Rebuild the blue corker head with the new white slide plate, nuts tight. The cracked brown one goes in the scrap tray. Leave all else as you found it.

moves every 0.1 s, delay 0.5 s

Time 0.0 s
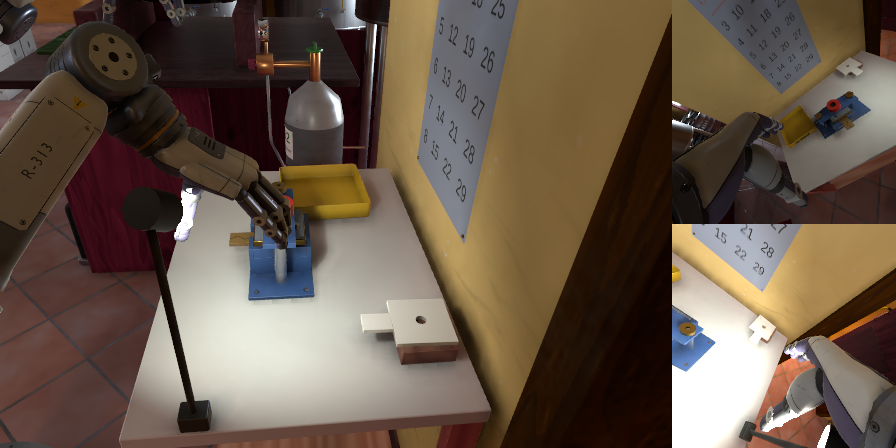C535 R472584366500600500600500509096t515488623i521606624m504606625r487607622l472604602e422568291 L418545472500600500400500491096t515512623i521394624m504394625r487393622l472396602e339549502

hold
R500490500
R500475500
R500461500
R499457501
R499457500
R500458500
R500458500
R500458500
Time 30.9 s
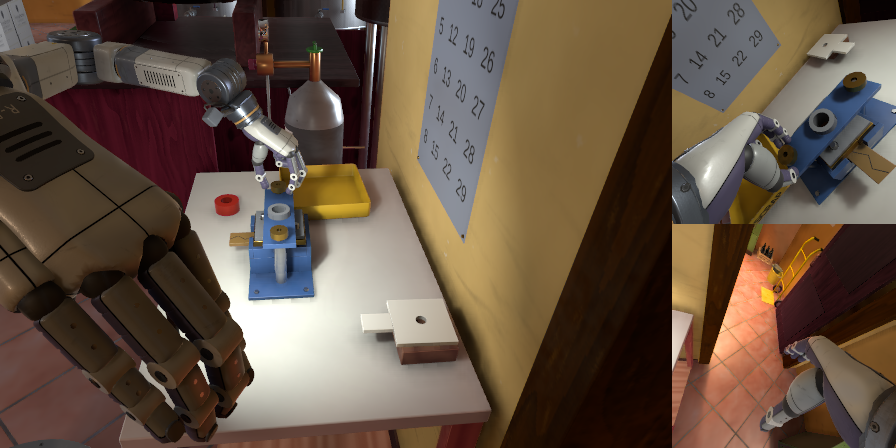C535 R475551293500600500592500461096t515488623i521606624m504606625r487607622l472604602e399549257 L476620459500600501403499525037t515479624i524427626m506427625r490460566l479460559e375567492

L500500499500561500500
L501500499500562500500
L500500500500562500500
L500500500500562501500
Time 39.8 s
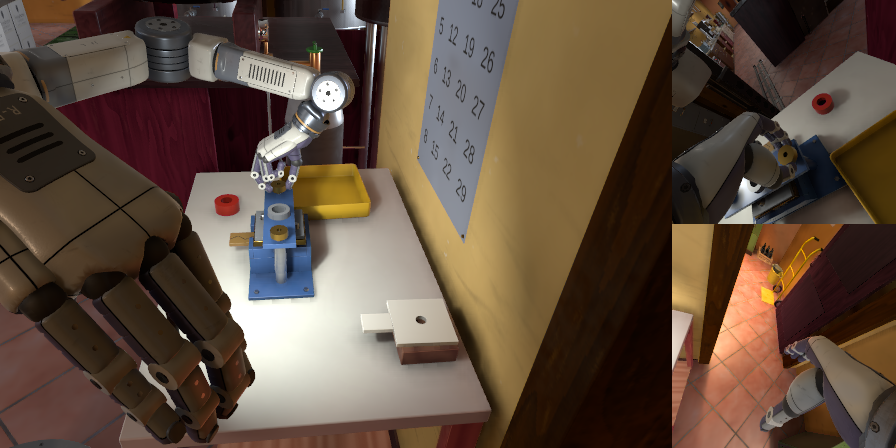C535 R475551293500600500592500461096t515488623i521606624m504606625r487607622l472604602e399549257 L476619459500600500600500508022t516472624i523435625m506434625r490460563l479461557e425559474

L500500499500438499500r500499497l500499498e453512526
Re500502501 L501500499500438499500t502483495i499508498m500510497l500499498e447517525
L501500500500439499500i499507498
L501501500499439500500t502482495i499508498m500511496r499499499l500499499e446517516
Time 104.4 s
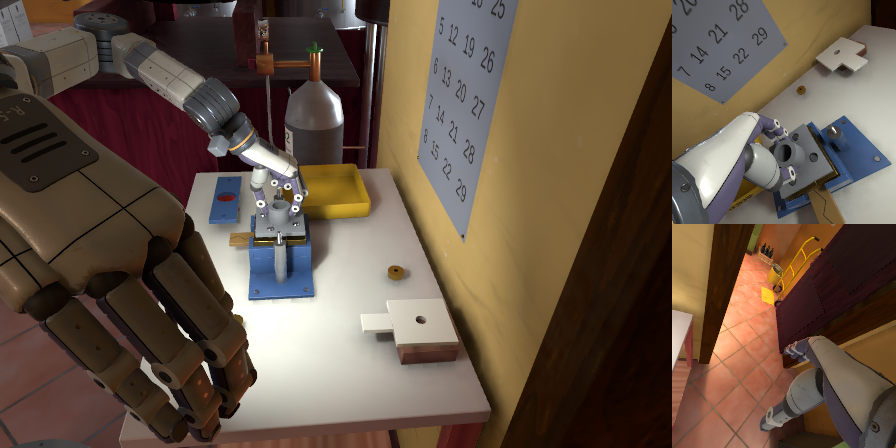C535 R475551293500600500592500461096t515488623i521606624m504606625r487607622l472604602e399549257 L478621439500600500400500491032t515477624i525429625m507430625r490459557l479459552e390560490

L555501514500501500500
L554510514500501499500
L549522513
L539536511501501499500
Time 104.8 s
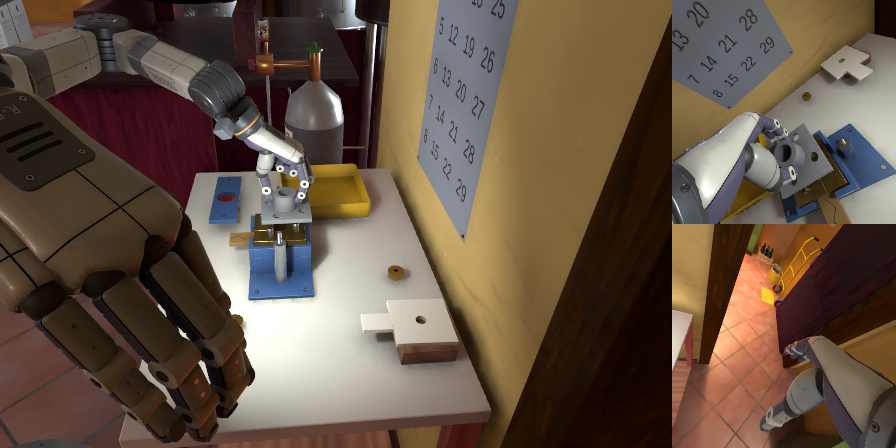C535 R475551293500600500592500461096t515488623i521606624m504606625r487607622l472604602e399549257 L483614440500600500400500491032t516477624i525429625m507430625r490458556l478458551e391560490

L528546508
L518549505
L510544503500501499500
L505533502
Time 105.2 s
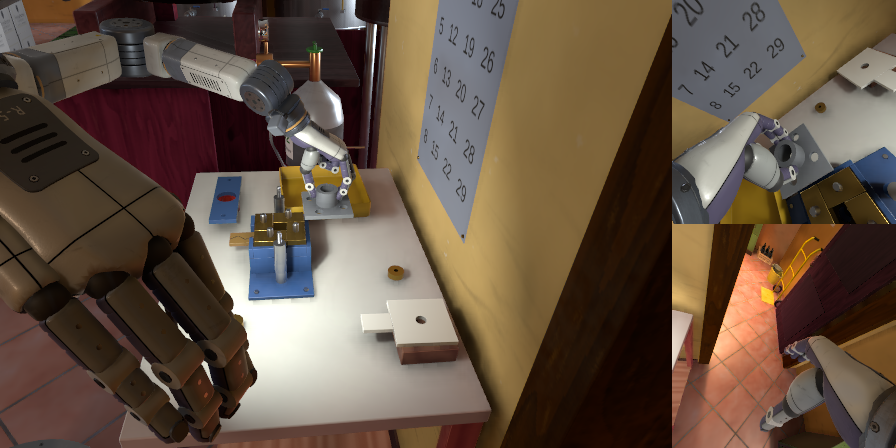C535 R475551293500600500592500461096t515488623i521606624m504606625r487607622l472604602e399549257 L503616446500600500400500493032t516477624i525429625m507430625r490457556l478458551e404561486

L501521501
L500513500t502480495i498511498m499511497
Lt499500500i500501500m500501500
L500500500500501500500t500502500i500498500m500498500
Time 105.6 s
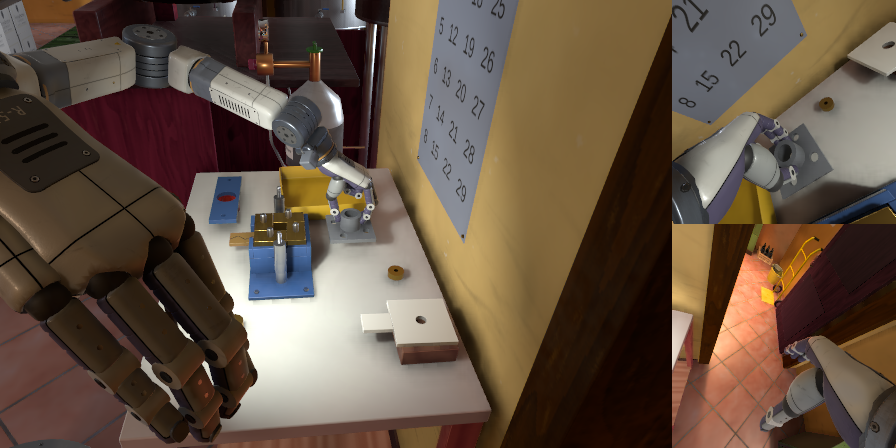C535 R475551293500600500592500461096t515488623i521606624m504606625r487607622l472604602e399549257 L513634449500600500400500493032t516476624i525429625m507430625r490457556l478458551e415564481

Lt500504500i500496500m500496500
Lt500510499i500490499m500490499r500501502l500501501
Lt500510500i499491500m500490500r500504504l501503503
Lt499506500i499496500m500495500r500501505l501502505
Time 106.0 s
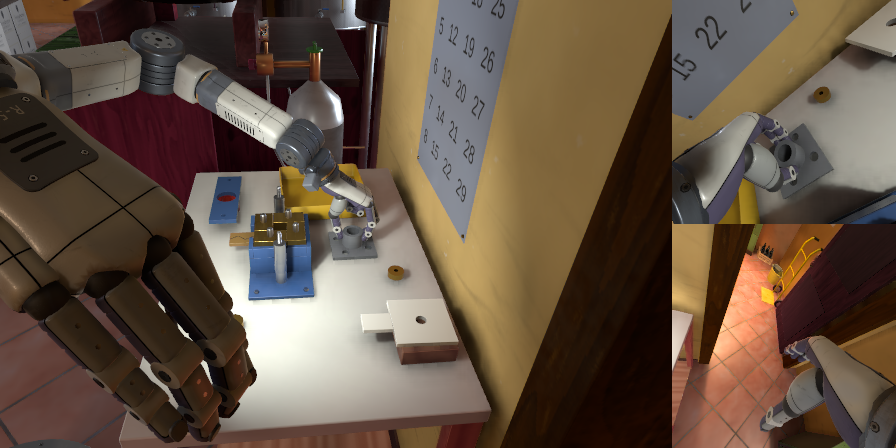C535 R475551293500600500592500461096t515488623i521606624m504606625r487607622l472604602e399549257 L514643450501600500400501494033t516477624i525429626m507430625r490457556l478458551e418566479

L499499500t499500500r500501503
L499491501r500500506l500500502
L499480500l500499503
L494467498500499499500r500501504
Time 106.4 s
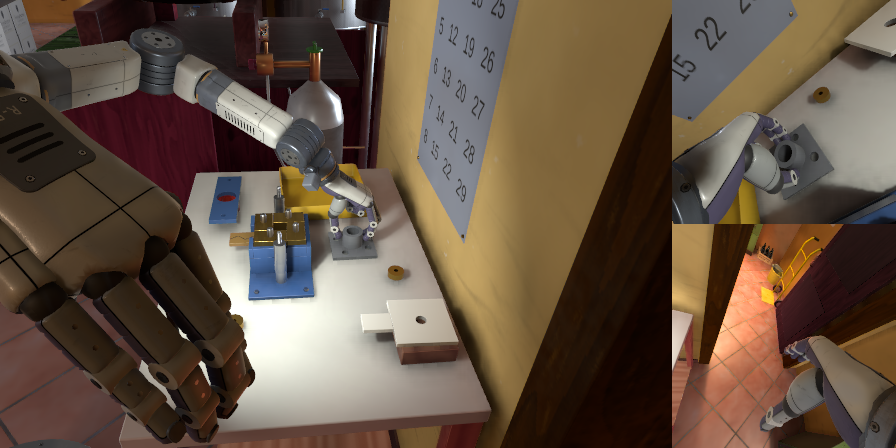C535 R475551293500600500592500461096t515488623i521606624m504606625r487607622l472604602e399549257 L514643450500600500400500495047t516484624i525422625m507423625r490457557l478459551e418566479

L487460494t500495500i500505500m499504500r500500502l501500504
L475456491500498498500t501490499m499505499r499500500l501501501
L465459487500498497500t500496500m500504500r500500501l500501501
L455468483500498497500t501488499i499507499m500506499r500500499l500500499e466495516
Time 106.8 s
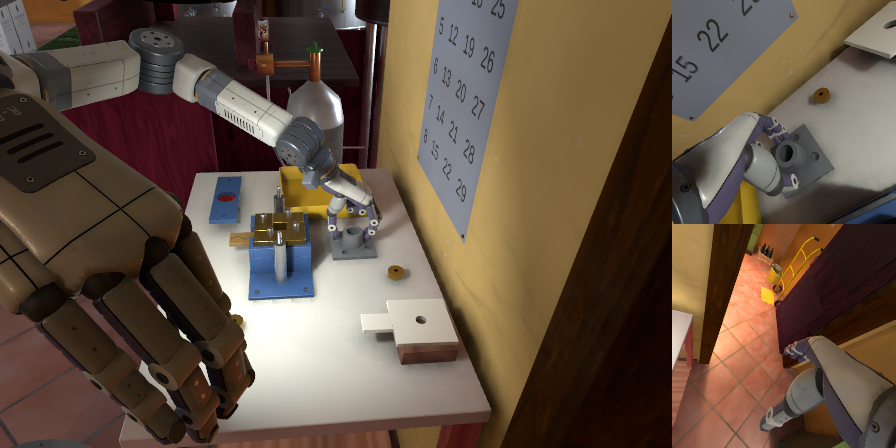C535 R475551293500600500592500461096t515488623i521606624m504606625r487607622l472604602e399549257 L514641450500600500400500495052t515487624i524420626m507420625r490460563l478461556e418566479

Re500501500 L450480481500499497500t500502501i500501500m500500501r500500501l500500501e466498514
L452491481500499498500i500499500e470499513
L460499484500499498500e478499509
L475508490m500499500
